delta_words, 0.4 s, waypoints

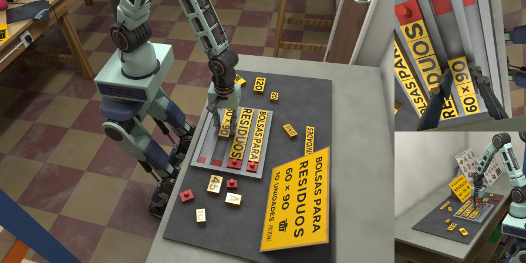R 32 810 723, 0 100 0, -96 0 28, 37. Base. Camera 869, -6 75 66, 100 8 0

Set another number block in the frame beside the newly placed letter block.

R right 0 open 15 B500500500
